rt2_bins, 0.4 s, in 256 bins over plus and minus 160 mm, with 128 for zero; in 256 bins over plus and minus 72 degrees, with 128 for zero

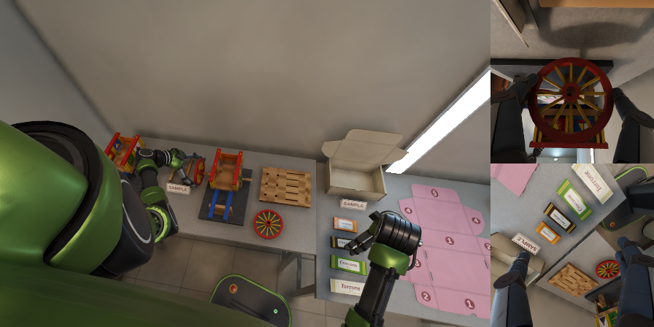R 442 -239 1041, 3 7 -100, -90 43 0, 126, tips 0 -75 145, 12 74 146, -12 74 147. L 477 445 904, 19 -69 -70, 98 21 5, 115, tips 0 68 146, 12 -58 149, -12 -70 146. Base. Head 25 57. Camera 96 31 1786, 49 23 -84, 42 -91 0

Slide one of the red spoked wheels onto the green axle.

0 128 128 128 128 128 128 0 128 128 128 128 128 128 128 128 128 127 121 127 128 128 128 53 128 128 128 128 128 128 128 128 128 128 128 128 128 128
